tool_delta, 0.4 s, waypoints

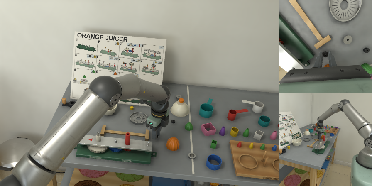R 126 961 1010, 0 100 0, 57 0 82, 18. Base. Camera 990, 3 59 81, 100 -5 0

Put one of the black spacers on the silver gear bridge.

R494472437500500523496
